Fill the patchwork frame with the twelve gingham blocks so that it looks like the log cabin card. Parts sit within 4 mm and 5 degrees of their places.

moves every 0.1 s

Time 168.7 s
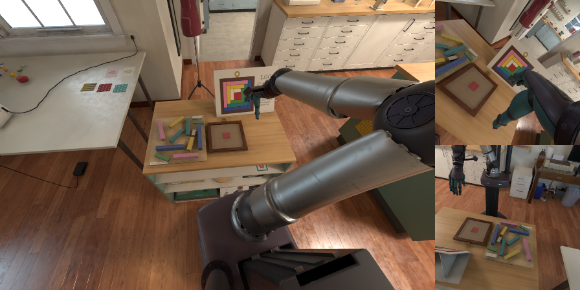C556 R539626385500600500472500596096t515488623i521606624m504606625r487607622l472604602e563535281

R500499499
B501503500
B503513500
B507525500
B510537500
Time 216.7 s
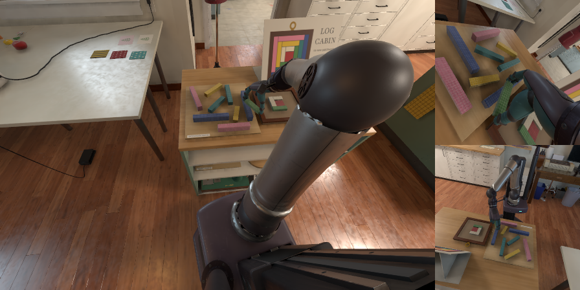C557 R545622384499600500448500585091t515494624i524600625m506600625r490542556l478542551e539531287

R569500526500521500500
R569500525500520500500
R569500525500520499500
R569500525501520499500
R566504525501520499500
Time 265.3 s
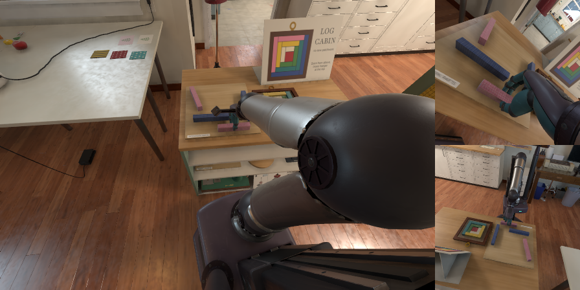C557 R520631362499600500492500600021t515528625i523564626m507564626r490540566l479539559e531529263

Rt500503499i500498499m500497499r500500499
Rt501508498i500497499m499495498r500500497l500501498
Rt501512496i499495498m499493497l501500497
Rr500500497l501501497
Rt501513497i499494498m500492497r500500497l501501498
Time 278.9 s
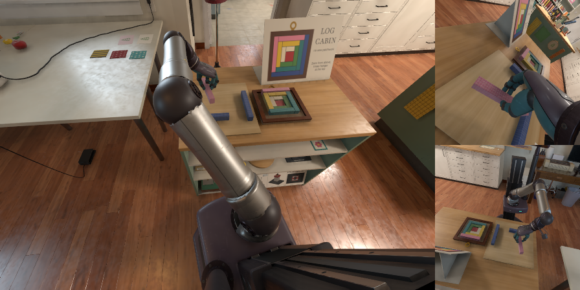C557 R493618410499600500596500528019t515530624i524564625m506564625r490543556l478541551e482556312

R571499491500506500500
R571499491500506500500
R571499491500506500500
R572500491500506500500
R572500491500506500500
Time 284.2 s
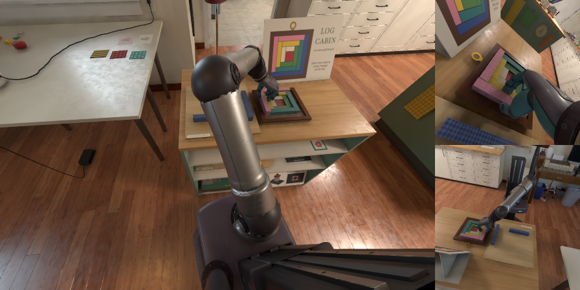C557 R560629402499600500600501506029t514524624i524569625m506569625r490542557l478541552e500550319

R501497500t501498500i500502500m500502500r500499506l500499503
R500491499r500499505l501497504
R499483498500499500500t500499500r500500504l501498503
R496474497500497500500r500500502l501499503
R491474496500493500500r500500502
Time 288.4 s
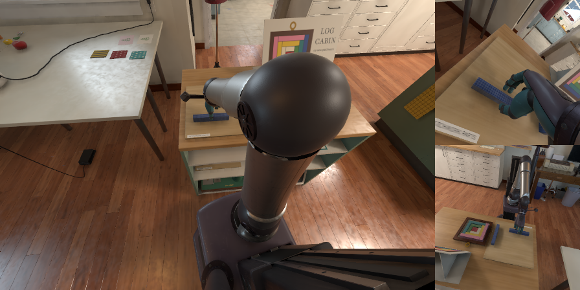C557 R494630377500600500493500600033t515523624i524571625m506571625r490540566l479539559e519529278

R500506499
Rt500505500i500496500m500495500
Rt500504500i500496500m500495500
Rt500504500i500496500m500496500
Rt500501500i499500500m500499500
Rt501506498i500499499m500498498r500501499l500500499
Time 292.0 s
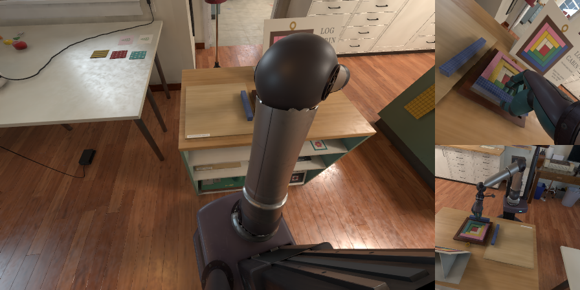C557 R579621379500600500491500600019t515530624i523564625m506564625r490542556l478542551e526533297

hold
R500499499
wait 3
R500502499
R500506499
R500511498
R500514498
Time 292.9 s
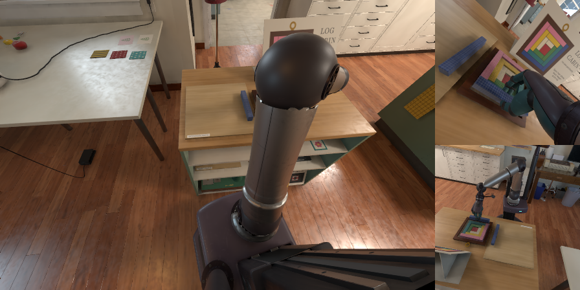C557 R579622379500600500491500600019t515530624i523564625m506564625r490542556l478542551e527533298

R500512499
R501509500
R501505501
R500503502
R499503502
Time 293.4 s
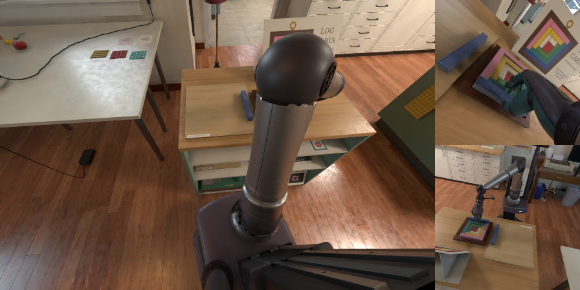C557 R579626379500600500492500600019t515530624i523564625m506564625r490542556l478542551e527534300

R499504501
R500504500
R500505499
hold
R499502499
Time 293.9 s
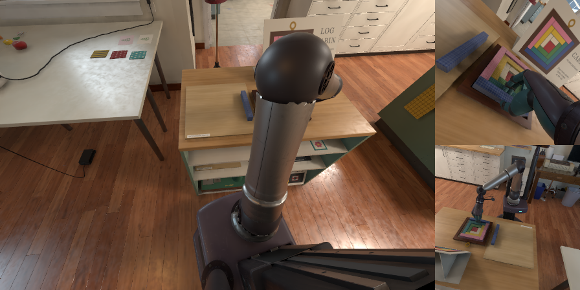C557 R579628379500600500491500600019t515530624i523564625m506564625r490542556l478542551e527534301

hold
R499500499
hold
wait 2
Rt501509497i500496499m500495498r500501500
R500499500t500503499i500499499m500498499
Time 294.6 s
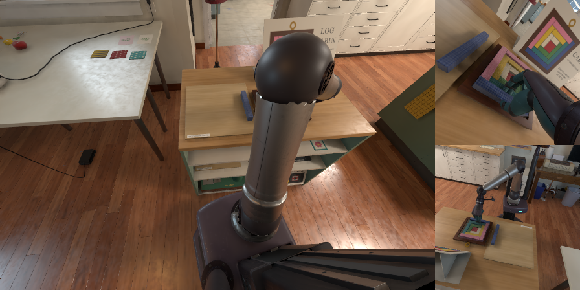C557 R579628379500600500491500600019t515530624i523564625m506564625r490542556l478542551e527534301

Rt500499500i500501500m500501500r500499500
Rt500497500i500503500m500503500r500499500
Rt500496500i500505500m500505500
hold
Rt500497500i500501500r500499502l501498502
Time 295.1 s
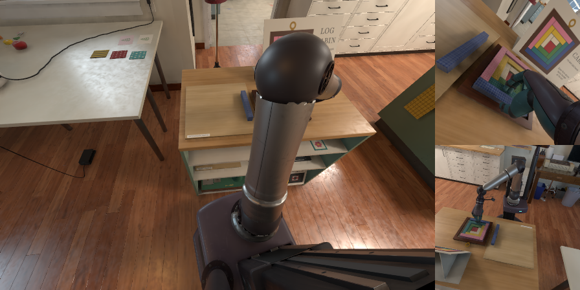C557 R579628380500600500491500600029t515525624i523569625m506569625r490542556l478541551e527534301

Ri500500501r500499506l501498506
R500497499t500498500i500501501m500501500
R500492499l500499503
R500483499m500501500r500500502l500500502
R498475500500503500500i500501500r500500502l500500502
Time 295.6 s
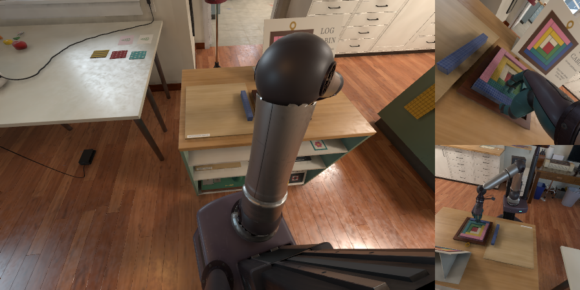C557 R579625379500600500492500600032t514523624i523570626m506570625r490540563l479539557e527534300

R494474502500507500500r500500502
R489479504500512500500r500500502l500500502
R485488506500516500500r500500502e485496484
R481494508500521500500e482497486
R479497509500523500500e479499489
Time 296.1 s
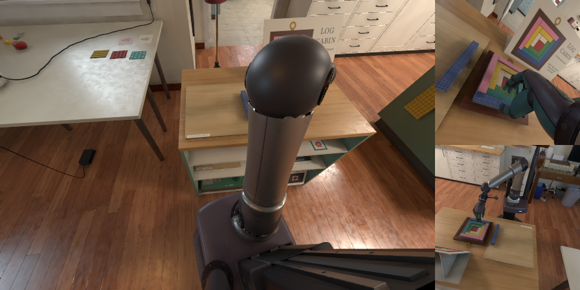C557 R574619382500600500512501599032t514523624i523571626m506571625r490541566l478539560e523532293

R477498509500525500500e475500492
R477499509500525500500e470503497
R477500510500525500500e462507503
R477500510501526500500
R477499510501526500500
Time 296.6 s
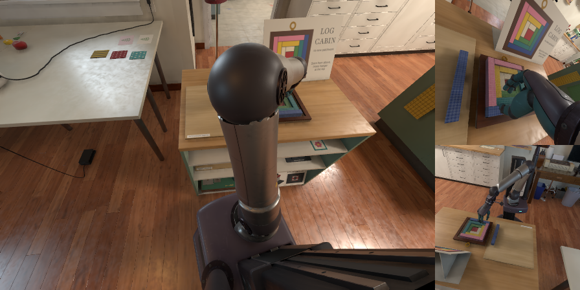C557 R565619386499600500545501589032t514523624i523571626m506571625r490541566l478539560e510534293

R477498510500526500500
R477498510500525499500
R477498510500525499500
R477499509500526499500
R477499509500526500500
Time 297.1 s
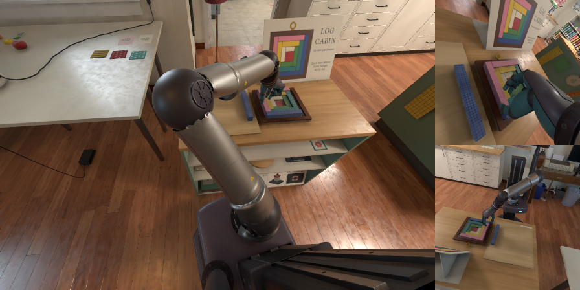C557 R555619390500600500574500567032t514523624i523571626m506571625r490541566l478539560e487545300

R477500509500526500500
R477500510500525500500
R478500510500525500500
R478499510500525500500e473541520
R478500509500526500500e479539521
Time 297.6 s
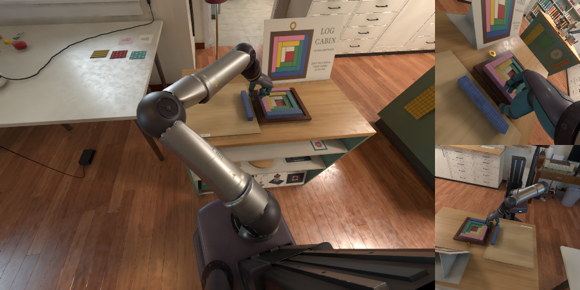C557 R546619394500600500593500537033t514523624i523571626m506571625r490541566l478539560e472562308

R479504509500525500500e483537521
R480511508500522500500e488533520
R484516506500518500500
R489517504500513501500
R493514502500509501500
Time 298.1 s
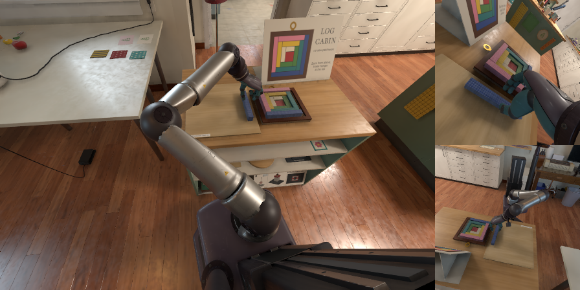C557 R539623397500600500599500511033t514523624i523571626m506571625r490541566l478539560e467575314

R497508501
hold
hold
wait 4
R502503500
R502506500500499500500
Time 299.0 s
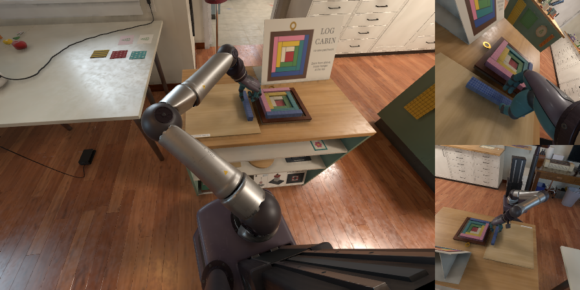C557 R538625398500600500600500508033t514523624i523571626m506571625r490541566l478539560e466576316

R502512500
R502515500
R501514500
R501510499t501505500i500494500m500495500
R501506500
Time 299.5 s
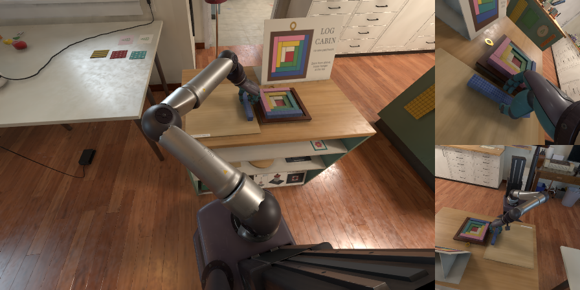C557 R539630398500600500600500509030t515524624i523570626m506570625r490541566l478539560e466578316

Ri500494500m500495500
Rt500504500i500495500m500495500
hold
Rt500501499i500498499m500499499
Rt501506498i499496498m500498498r500500499l500500499
Rt501511497i499494498m500496498r500500497l501500497
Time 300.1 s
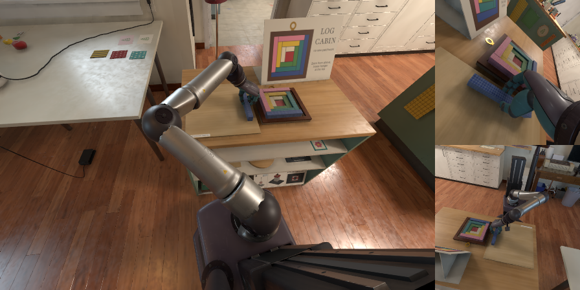C557 R538631398500600500600500509020t515528624i523563625m507564625r490541565l478539559e466578316

Rt501513497m499495498
Rt501512497r500500497l501501497
Ri499493498r500500497l501500498
R501496500l500500498
R501491500r500500497l500500498
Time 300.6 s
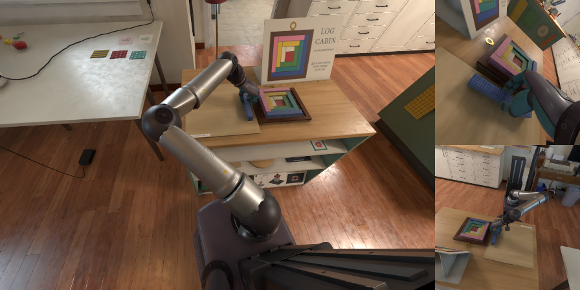C557 R538631398500600500600500509019t515529624i523563625m506564625r490540561l479540555e466578316

R502482500
R504471499r500501497l500501498
R510466500e509489502
R520468501
R535477502r499501498l500501498
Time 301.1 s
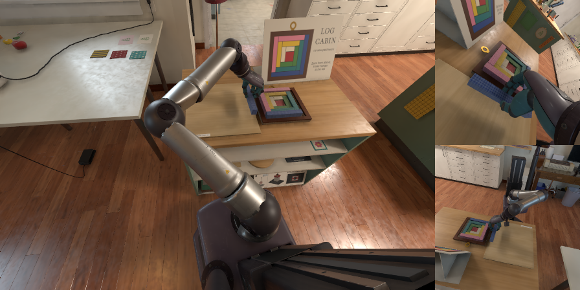C557 R542620398500600500600500509019t515529624i523563625m506564625r490541558l479541553e468574317

R550487503
R561494504
R568498504e534494530
R571499505
R573499505
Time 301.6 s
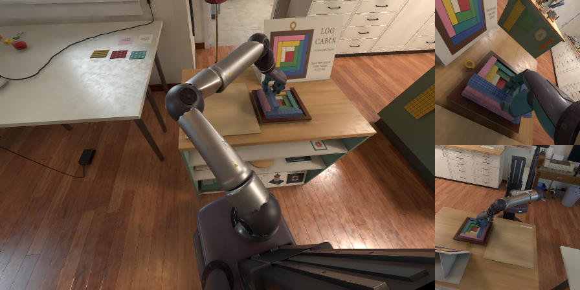C557 R567618400499600500600501509019t515529624i523563625m506564625r490542556l478541551e480571326

R574500505
R574500505
R570503504e547502528
R564507504
R552509503
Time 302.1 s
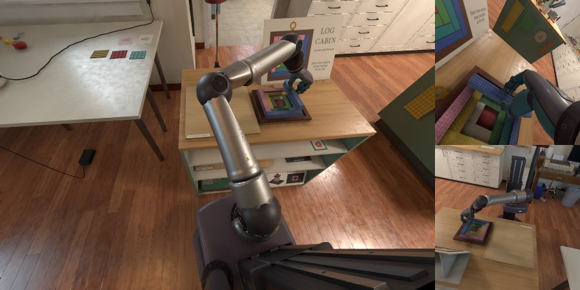C557 R595619402499600500600501509019t515529624i523563625m506564625r490542556l478541551e499570338

R538506502
R524503500
R513500500
R505500500500501500500
hold
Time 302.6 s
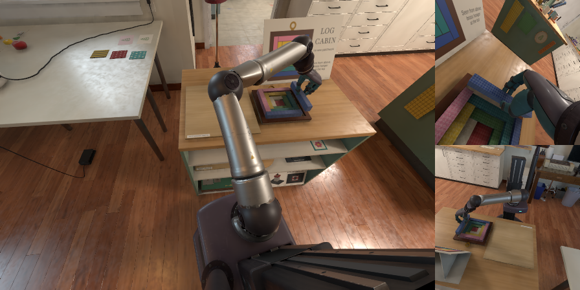C557 R603621402499600500600501509019t515529624i523563625m506564625r490542556l478541551e507571341

hold
hold
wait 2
R500503499499500500500
R499507500498500499500
R499511500497499499500
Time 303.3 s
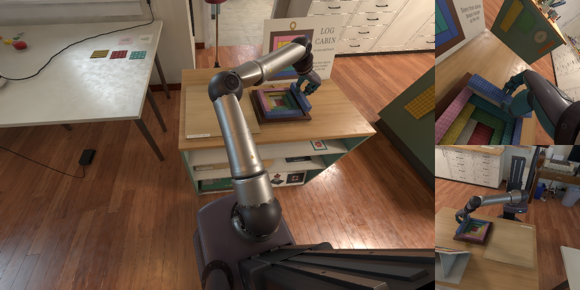C557 R603622403500600498600500508019t515529624i523563625m506564625r490542556l478541551e507572342

R498512500496499499500
R498509499
R497506499498500500500
R497503499
R498503499
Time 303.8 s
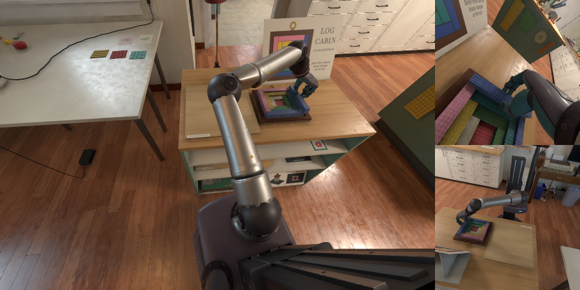C557 R602626402500600495600500509019t515529624i523563625m506564625r490542556l478541551e506574343

R499504499
R499505500
R499504501
R499502502
R500501501501500500500
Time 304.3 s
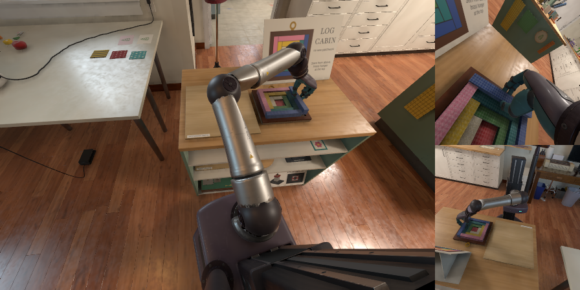C557 R601627403500600495600500509019t515529624i523563625m506564625r490542556l478541551e506575343

R500501500502500500500t500511497m501496499r500501500
R500502498503500501500
R500502498504500501500
R500502498
R501502498503500500500
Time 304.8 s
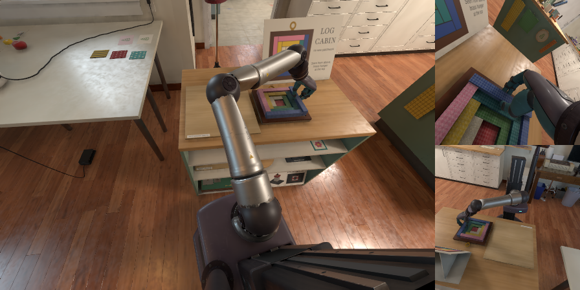C557 R601628403499600499600501509019t515529624i523563625m507564625r490543556l478541551e505574342

R500501498
hold
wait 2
Rt500509498i499494498m499497499
Rt500503500i500498500m500499500
R499499499t500499500i500501500m500501500
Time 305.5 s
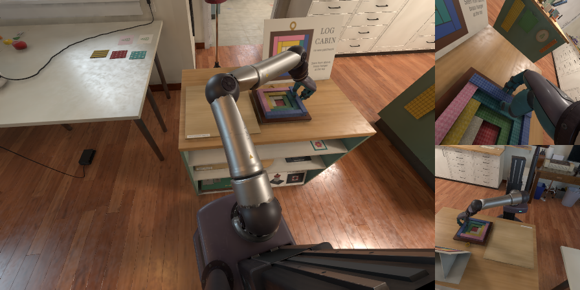C557 R601629403500600500600500509020t515529624i523564625m506564625r490543556l478541551e505573342

Rt500497500i500503500m501503500
Rt500496500i500504500m500504500
R500499499
Rt500499500i500503500m500503500
Rt500499500r500498503l501498503
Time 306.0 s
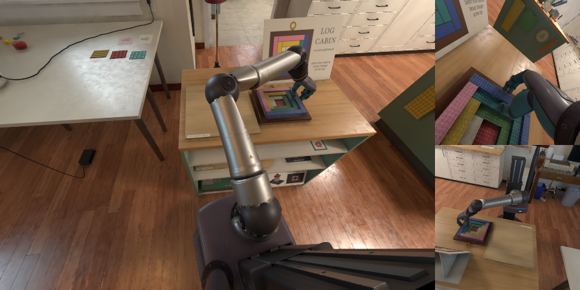C557 R601628403500600500600500509029t515525624i523569626m507569625r490543556l478541551e505573342

R500497499m500501500r500498506l500498505
R500491499r500499504l500499504
R500481499t500488500i500511500m499511500r500500502l500500502
R501468499t500485500i500515500m499515500r500500502l501500502e504492496
R500455497e505487494
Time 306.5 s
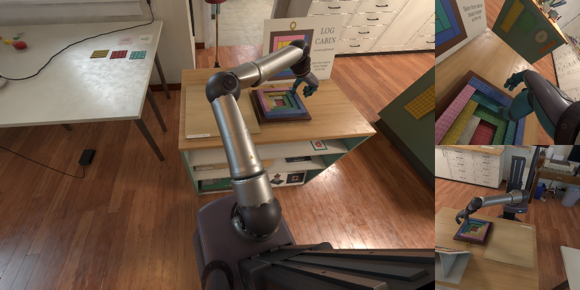C557 R601622403500600500600500509053t515513624i523581626m506581625r490541562l479539556e505572341

R498444493r500500502e504482490
R493440484r500500502l500500502e499477483
R487442474r500500502e491474477
R484451470r500500502l500500502
R486464473
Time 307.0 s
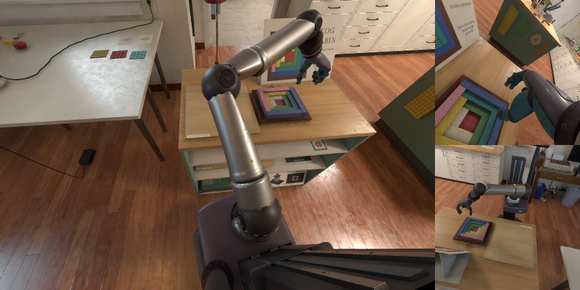C557 R597600395500600500600500509060t515509624i523584626m506584625r490541565l478539559e503563334

R491478481
R496488490
hold
hold
hold
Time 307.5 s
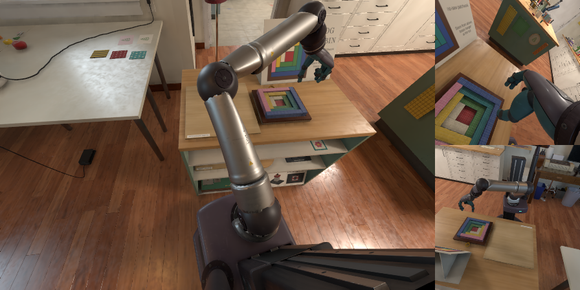C557 R595596392500600500600500509060t515509624i523584626m506584625r490541565l478539559e501559330

hold
hold
hold
R500500499
hold
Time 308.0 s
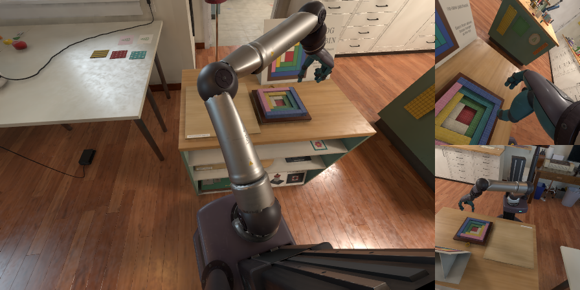C557 R595596392500600500600500509060t515509624i523584626m506584625r490541565l478539559e501559330

hold
